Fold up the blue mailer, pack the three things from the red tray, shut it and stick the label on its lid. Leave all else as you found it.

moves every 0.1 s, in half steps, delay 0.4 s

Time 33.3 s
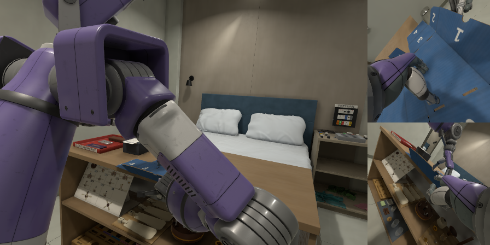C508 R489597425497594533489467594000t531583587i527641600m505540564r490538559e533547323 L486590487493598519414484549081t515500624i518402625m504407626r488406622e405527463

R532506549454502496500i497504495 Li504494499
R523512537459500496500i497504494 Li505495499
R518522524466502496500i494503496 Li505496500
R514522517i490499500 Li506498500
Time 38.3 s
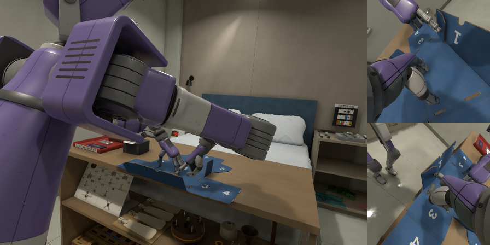C508 R522583443530595489412532535000t531583587i533645594m505540564r490538559e544523373 L487590486494598518414486549078t515500624i521407625m504407626r488406622e405528463

R548452459512536521500i499504496e523474414
R533466470511526515500i503504495
R515484487505514509500i504503497
Ri503502498
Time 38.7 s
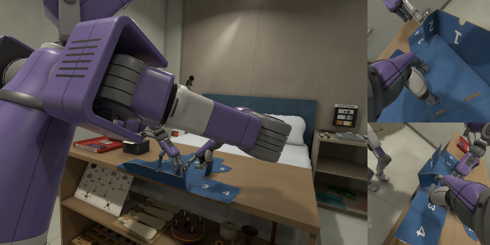C508 R530574439517598491417519552000t531583587i524638602m505540564r490538559e547521364 L487590486494598518414486549078t515500624i521407626m504407626r488406622e405528463

R502502503 Li503505500
Ri501501498
Ri501504495
Li503505501
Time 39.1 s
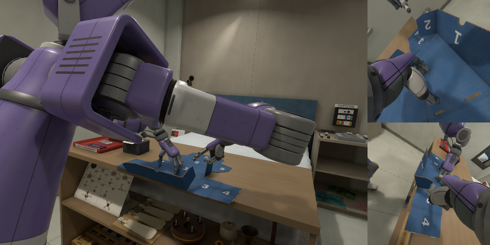C508 R535567433506600495425508565000t531583587i526644597m505540564r490538559e551517350 L487590486494598518414486549078t515500624i521407626m504407626r488406622e405528463

Ri500503496
hold
R503504505i500499501
Ri500497503
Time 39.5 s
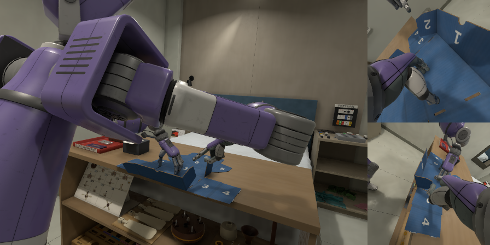C508 R535567433506600495425508565000t531583587i527645595m505540564r490538559e551517350 L487590486494598518414486549078t515500624i521407625m504407626r488406622e405528463

hold
Ri500499501
hold
Rt496493511i499495506m501499506r500499506 Li503504502
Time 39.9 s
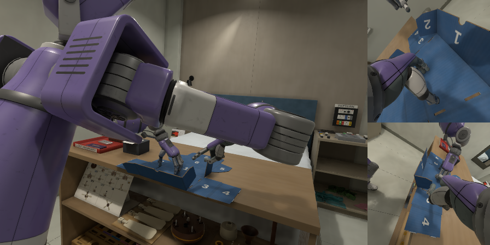C508 R535568434506600494425508565000t531583587i527644596m505540564r490538559e551517350 L487590486494598518414486549078t515500624i521407625m504407626r488406622e405528463

Rt493481522i498496505m501500508r500500507
Rt492477524i497496505m501501508r500500508
Rt493477519i497489510m500502509r499501508
Rt494478513i499488510m499502508r498501508 Li504504501
Rt495479509i500488509m499503508r499502508
Rt496482506i500487508m500503508r499503508 Li504504500
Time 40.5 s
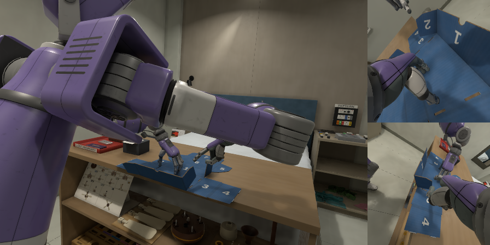C508 R535568434506600495425508565000t528576598i526640601m506539569r490537564e551517350 L487590486494598518414486549078t515500624i521407626m504407626r488406622e405528463

Rt497484504i500487508m500504509r500503508
Rt498485502i499486506m500505508r500504508
Rt498487501i499486505m500505508r500505508
Ri499486505m500506508r500505508
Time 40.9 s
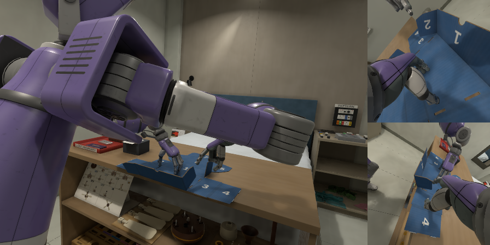C508 R535568434506600494425508565023t519547619i524628612m505542580r488538574e551517350 L487590487494598518414486549078t515500624i521407626m504407626r488406622e405528463

Ri499486504m499507508r500506508
Rt499498501i499485503m500507508r500506508
R498500508t500497501i499485502m500507507r500507507
R492498530i499485501m500504506r500508507
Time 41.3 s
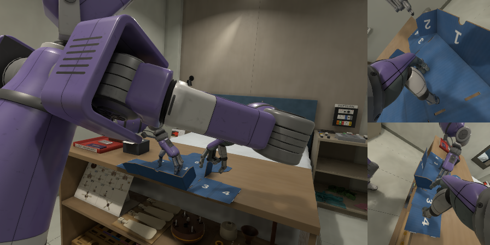C508 R535568434506600494425508565037t516526623i523608621m505548592r488544586e551517350 L487590487494598518414486549079t515500624i521407625m504407626r488406622e405528463

R483496560t500498500i499486500m500503505r500508507 Li503505502
R474494588i500487500m500502504r500509506
R470494606502500499500i500491500m500502504r500510506
R479496610506496494500m500502504r500510505
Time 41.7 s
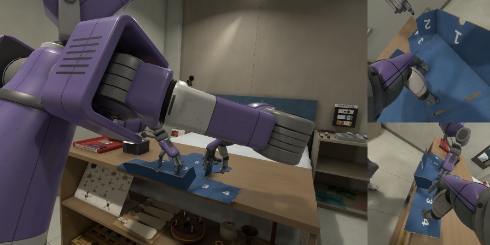C508 R535567435506600494425508565036t515522624i522589625m505557602r488552596e550517353 L487590486494598519414486549079t515500624i521407625m504407626r488406622e405528463

R491500611511492491500m500502504r500511505e463494594
R511506609521486484500m500502504r500511504e463492581
R529514596528482480500m500502504r500508503
R538516584529480479500m499502504r500506503
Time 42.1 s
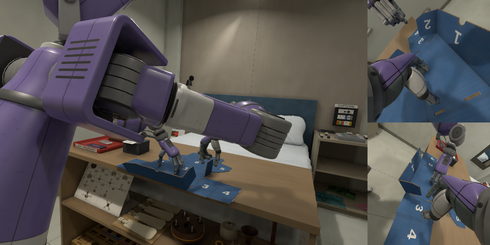C508 R529566454507600495424508565031t515521624i521573626m505560608r488564605e545519373 L487590487494598518414486549078t515500624i521407626m504407626r488406622e405528463

R537516562524482482500m499502504r500504503
R525512536516490488500m500502504r500504503
Rm500503504r500504503 Li503504500
Rm500503504r500504503
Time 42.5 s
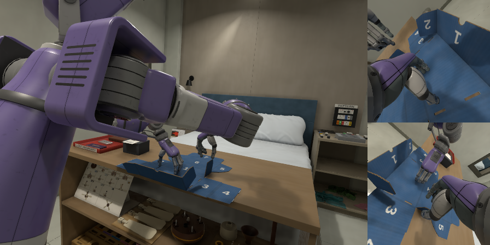C508 R533567476518598512418508557031t515521624i521572626m505562613r488576610e536519389 L487590486494598518414486549078t515500624i521407626m504407626r488406622e405528463

Rm500503504r500504502
Rm500504503r500504502 Li503505501
Rm500504503r500504502
R502506503m500504503r500504502
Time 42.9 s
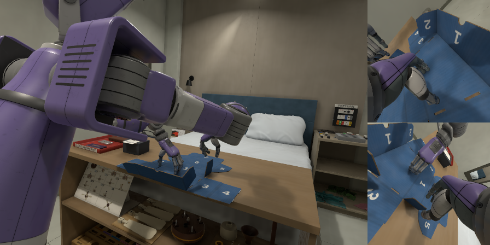C508 R537569483523595522415508553033t515521624i521572626m504566619r488582614e534519391 L487590486494598518414486549079t515500624i521407625m504407626r488406622e405528463

R502516503r500504502
R501530502r500504502
R501544502r500504502
R502548503r500504501 Li503505502
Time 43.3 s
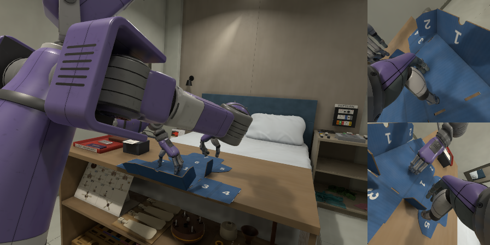C508 R537569483523595522416508553036t515521624i521572626m504571623r488587617e534519391 L487590486494598518414486549079t515500624i521407625m504407626r488406622e405528463

R502540503r500505501
R501524502r500505501
R501512502r500504501
Rr500504501
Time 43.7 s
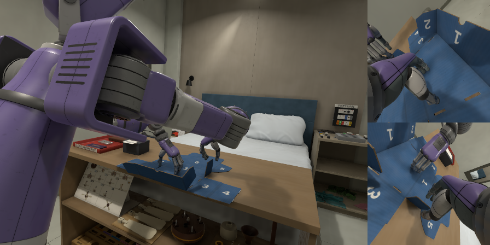C508 R537576483523595522415508553037t515521624i521572626m504572625r488593619e533523392 L487590486494598518414486549079t515500624i521407625m504407626r488406622e405528463

Rr500505500
Rr499505500
Rt500508500i500492500m500492500r499505500
Rt500518500i501489499m500488497r500504500
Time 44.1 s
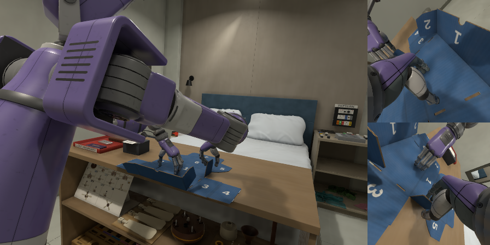C508 R537580483523595522416508553037t515521624i521572626m504572625r488598621e532524392 L487590486494598518414486549078t515500624i521407626m504407626r488406622e405528463

Rt501520498i500486496m500487495r500504500
Rt502521496i500486496m500487494r500503500
Rt502515496i499487495m500489495r500502500
Rt502513496i499488495m500490496
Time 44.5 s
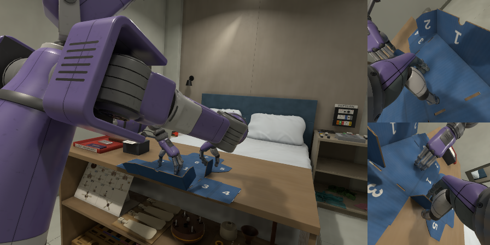C508 R537580483523595522416508553028t515525624i521568626m504568625r487606621e532524392 L487590486494598518414486549078t515500624i521407626m504407626r488406622e405528463

Rt503521492i499487494m501490495
Rt504526489i499487494m501490495
Rt503526489i499487494
Rt502526488
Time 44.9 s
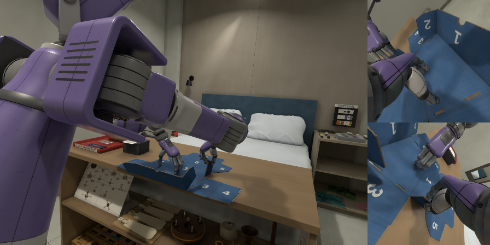C508 R537580483523595522416508553000t516541623i521556622m504555619r487609621e532524392 L487590486494598518414486549078t515500624i521407626m504407626r488406622e405528463

Rt501527488i498487493m501490494
Li504504501
Li504504500
R500504500
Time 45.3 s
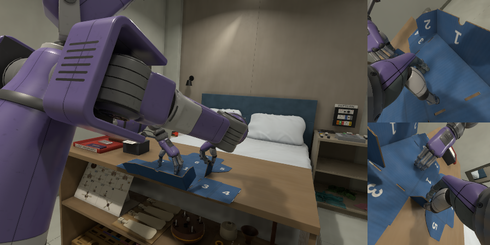C508 R537580483523595523415508553000t516542624i523555622m504554620r487610621e532524392 L487590486494598518414486549078t515500624i521407626m504407626r488406622e405528463

R495502496499500498500
R487498489
R479494480496500497500
R474496471494500497500e523494471 Li503505502
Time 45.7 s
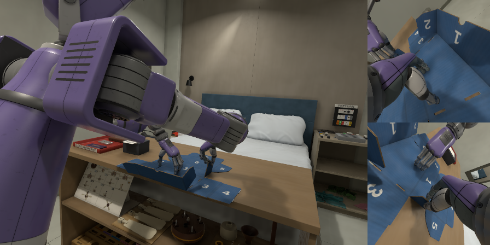C508 R537580483523595523416508553000t516543624i522555622m505555620r487610621e532524392 L487590487494598518414486549079t515500624i521406625m504407626r488406622e405528463

R472500470492500498500e520494475
R471506468490500499500e515498478
R469512469489500497500
R472518470486500496500
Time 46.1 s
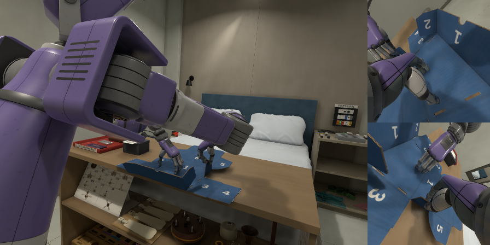C508 R534578480525594522416510553000t514542624i521554622m505555620r487609621e535524388 L487590487494598518414486549079t515500624i521407625m504407626r488406622e405528463

R470526471483498494500 Li502504501
R472532474479498491500
R474538478477498488500 Li502504501
R477542483478498485500
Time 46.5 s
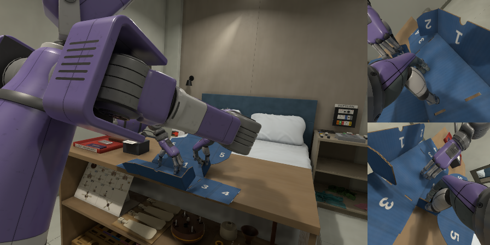C508 R527578473529594516417517553000t511542624i521554621m505554619r487609621e539523383 L487590486494598518414486549078t515500624i522407625m504407626r488406622e405528463

R482542489479498480500
R491540496481498479500 Li502504502
R496538500483500478500
R502538499484500479500t501512494 L489536501i502504501
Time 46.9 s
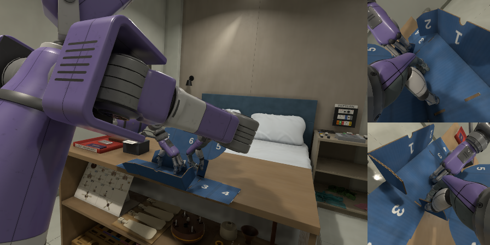C508 R522582468537593503418531549000t513541625i521554621m505552618r487609621e537523386 L487590486494598518414486549078t515500624i521407625m504407626r488406622e405528463

R508536498484500484500t497512493 L490530503
R511532496487502489500t493515492 L488516502
R515530494489502492500t491524488r499501500 L477490504503496514500
Rt492526488r498502500 L461464508501492511500i503507501
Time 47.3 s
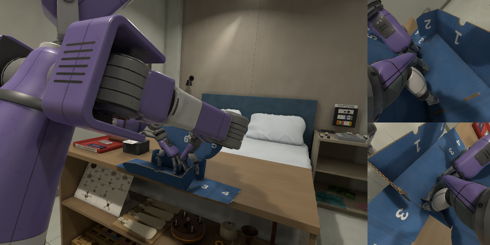C508 R518586467550586496424546545000t520540625i521555621m505550616r487609621e532523392 L486590486494598519414485549079t515500624i521406626m504407626r488406622e405528463

Rt492526488r497504500 L440448515498484505500i500501500
L417450519496478505500i498497499e415468516
L404454522493474504500
R513530495 L400454522491472505500
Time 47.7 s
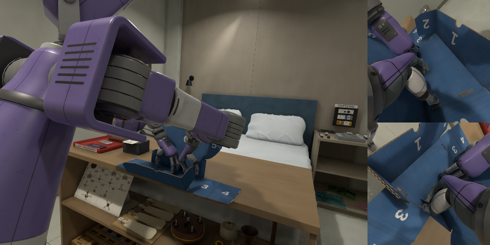C508 R518587468552585496424548544000t520538623i521553620m505547615r488609621e532523393 L483587486489598519414481547077t515500624i523410626m504407626r488406622e403527463

L401458524491472505500i500499500
L406462528491474505500i500499500
L408474533492474502500
L413488542495476503500
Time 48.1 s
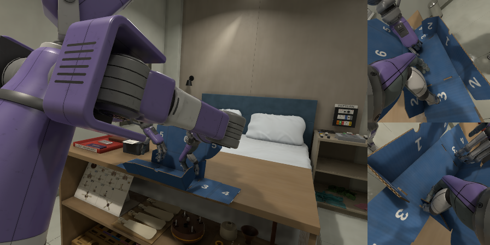C508 R518586468552586496424548544000t519538623i521553620m505547615r488609621e532523392 L463576490484598513407480532078t515500624i521408626m504407626r488406622e385521466

L421508551495478503500e456486488
L429522561497482504500
L437530563499484503500
L446532555499486503500
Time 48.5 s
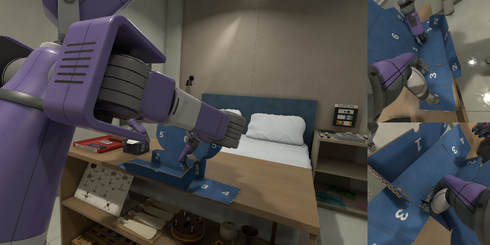C508 R518586468552586496424548544000t519538623i521553620m505547615r488609622e532523392 L442568495480598505403480514078t515500624i521407626m504407626r488406622e367516464

L471520535
L491510517501498502500
hold
L502504503
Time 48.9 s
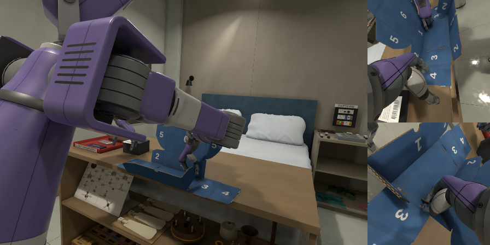C508 R518586468552586496424548544000t519538623i521553620m505547615r488609622e532523392 L426572507478598500402478500078t515500624i521407626m504407626r488406622e360515462

hold
hold
hold
hold
L505504504
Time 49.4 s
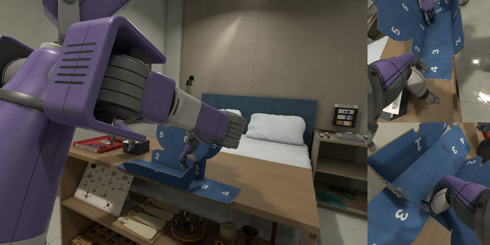C508 R518586468552586496424548544000t519538623i521553620m505547615r488609622e532523392 L423574510478597500403478498078t515500624i521407626m504407626r488406622e359515461

L506506506
hold
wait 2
Lt500489500i500510500m500488499r500512500
Li501515501m500485499r499514500
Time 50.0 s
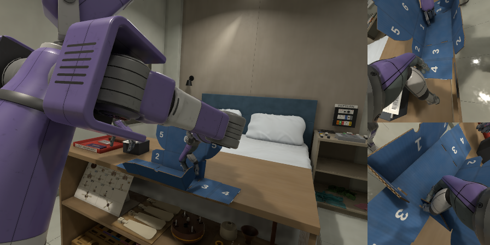C508 R518586468552586496424548544000t519538623i521553620m505547615r488609622e532523392 L423574511478597500403478498078t515500624i521407626m504407626r488406622e360516461

Li502509502m500485498r499513500
L503502505i501507502m500485497r500511500
Li500508501m500485496r500510500
Li499511500m500485495r501510500
Li499512499m500486494
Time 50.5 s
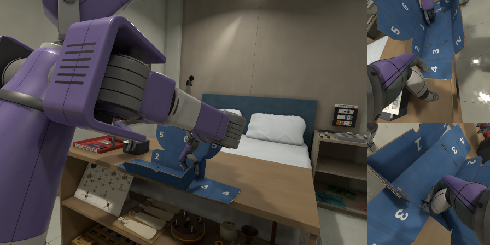C508 R518586468552586496424548544000t519538623i521553620m505547615r488609622e532523392 L423574511478597500403478498070t515490625i522419627m504392625r487419622e360516461

Li499512499m500486493
Li499511498m500487492r500501500
Li500509498m500490493
Lm500493495
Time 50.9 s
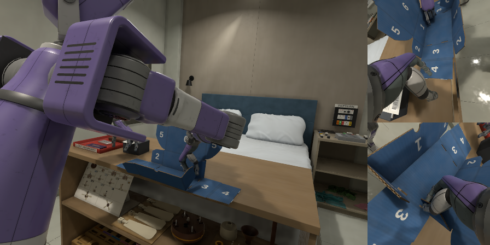C508 R518586468552586496424548544000t519538623i521553620m505547615r488609622e532523392 L423574511478597500403478498073t515489624i522428628m504375620r487430622e360516462

Lm501495498
L505504504m501497499
R515530494489502492500 L514512517m500496498
R514532492491502496500 L527522535m500495497
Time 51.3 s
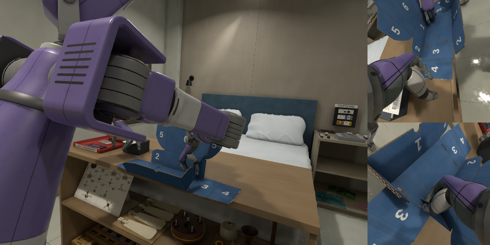C508 R518586468552586496424548544000t519538623i521553620m505547615r488609622e532523392 L423574511478597500403478498073t515489624i521442625m504360611r488432622e360516462

R514534492491502500500 L539530549m500496497
R514534492492502502500 L547534551498502501500m500495496
R514534492492500502500 L553528530499504503500m500495496
R512532493492500502500 L558520502502504503500
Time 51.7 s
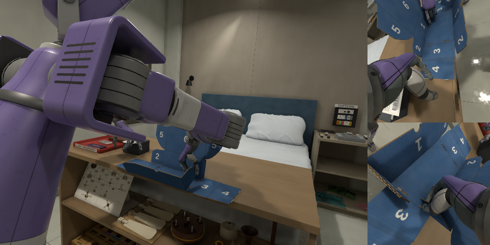C508 R518587468551586497424547544000t519538623i521553620m505547615r488609622e532523392 L425575513478597500403478498076t515489624i521443625m504354608r488432622e362516462

R513532495 L551512481503506505500
R511530496t497525489r503502498 L540508466500510504500m500499498e503496501
Rt496525489r506503497 L513504458499514503500m500498498
Rt493526488r508503497 L492502457499518503500m500496494
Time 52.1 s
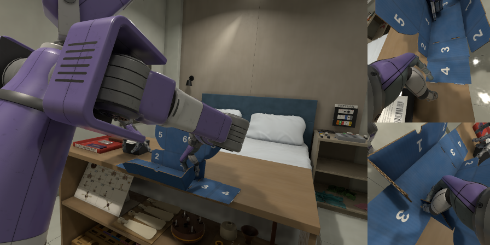C508 R519587467546589499421542545000t519538624i521552620m505547614r485609622e534524390 L435581520477597499403477500079t515489624i521443625m504347602r488432622e379519466

Rt491526488r508505498 L493502451500518500500m501496494
Rr509504499 L509500447499518498500m502496494
R510528494491498496500r508500501 L531500446497508499500m504499498
L549500445498494501500m507502501
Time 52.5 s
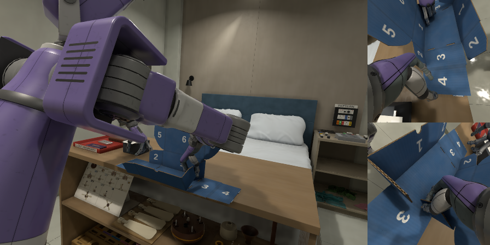C508 R519588467545589499421541545000t520538624i521552620m505548615r485608620e534525389 L440582511474596503404474510080t515489624i521443625m503345601r488432622e377519466

L565502448498480501500m508505505
L572504457500468500500m506505507
L571504471499462498500m501504506
L560502485499464498500m495504505e532500505
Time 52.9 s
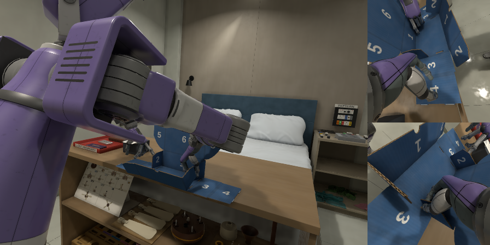C508 R519588467545589499421540546000t519538624i521553620m505548615r489609620e534525389 L444582500474597504405474516081t515489624i521443625m504344598r488432622e373520465

L536502496500478500500m489498498
L513502502500492500500m488492491
L487496501499502498500m488491488
L468484500501506493500m492494492
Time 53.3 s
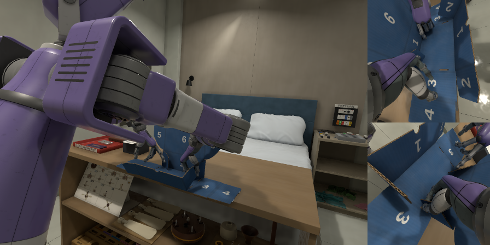C508 R519588467545589499421540546000t519538624i521553620m505548615r489609620e534525389 L458582491474597498404474493077t515489624i521443625m510352607r488432622e379522465

L445470501501510486500m498496494
L427464500499514482500m508495494
L415466500500512479500m512495494
L408482496500510479500m509497496
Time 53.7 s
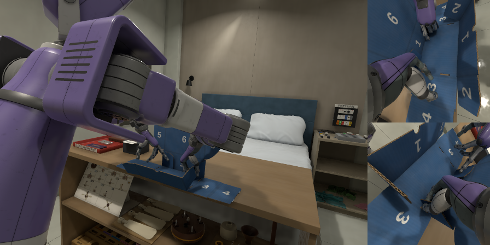C508 R519588467545589499421540546000t519538624i521553620m505548615r489609620e534525389 L457580490477597498403476488080t515489624i521443625m496346601r488432622e377520465

L407504493501506481500m502501502
L404524488499504482500m498502503
L403544483498502485500m498502503
L401556480498502485500m499502503
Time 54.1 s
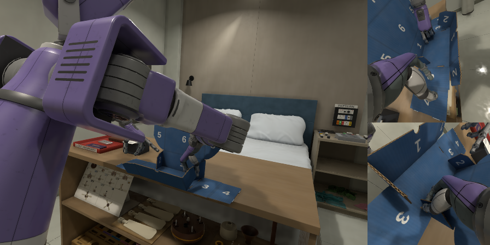C508 R519588467545589499421540546000t519538624i521553620m505548615r489608621e534525389 L443573490489599500401489496082t515489624i521443625m505341596r488432622e361518461

L405564473498500485500m499501501
L418568468499500487500
L444572458500500488500
L470572450500500488500m500497496
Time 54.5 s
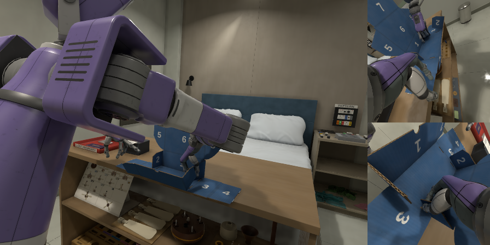C508 R519588467545589499421540546000t519538624i521553620m505548615r489608621e534525389 L419581485504600500400504500081t515489624i521443625m505344599r488432622e336514446

L508556452500500491500
L537536463500502496500m500497496
L553510488499506498500m500499498e520520519
L560488517500510500500
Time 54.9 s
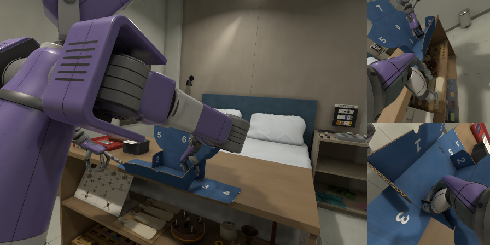C508 R519588467545589499421540546000t519538624i521553620m505548615r489608621e534525389 L406596476515599500401515499080t515489624i521443625m504346602r488432622e329511438

L558468546500516504500
L552460560500520512500m500495494
L558452562503528517500m500495494
L565448551504532523500m499495494
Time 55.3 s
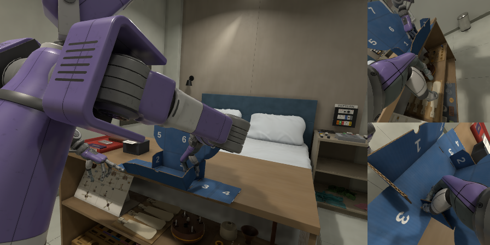C508 R519588467545589499421540546000t519538624i521553620m505548615r489608621e534525389 L416599473517599500402517503080t515489624i521443625m504346602r488432622e333516442

L572450531507536528500m499496494e584500560
L573458512509538529500m498496494e590492557
L570468495512540530500m499496494
L565478482515542531500
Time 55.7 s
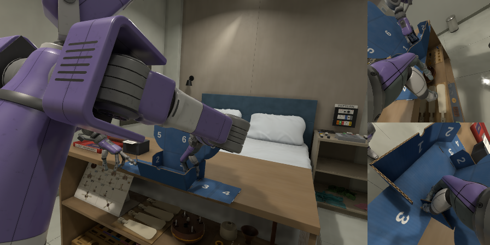C508 R518588467545589499421540546000t519538624i521553620m505548615r489608621e534525389 L425590483507600499402507520080t515489624i521443625m505345601r488432622e342519449

L553494475516542528500m502496494
L541504475514536522500m503496494
L523506485510524513500m505496494
L509502495m505496494
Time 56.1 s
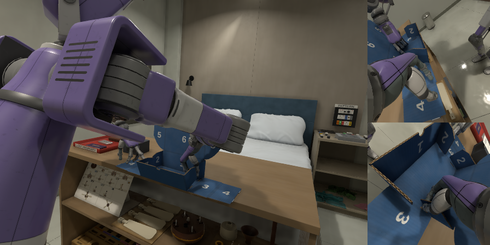C508 R519588467545589499421540546000t519538624i521553620m505548615r489608621e534525389 L441581484483598510416480550081t515489624i521443625m503344599r488432622e365518463

L494488506496496497500m504496494
L481472515492486491500m501498497
L466460526489474485500m498501501
L457456529487464482500m495503505
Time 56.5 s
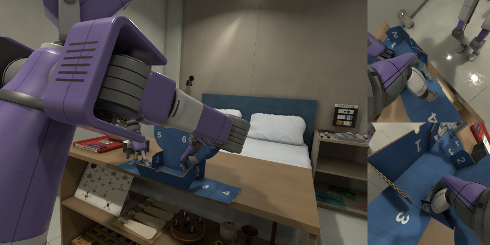C508 R519588467545589499421540546000t519538624i521553620m505548615r489608621e534525389 L446581481476595521429468562082t515489624i521443625m505341595r488432622e374518465

L450462526489458481500m496506508e421478473
L450474517492454482500m499507509
L450490510493448488500m501505506
L453506499496446493500
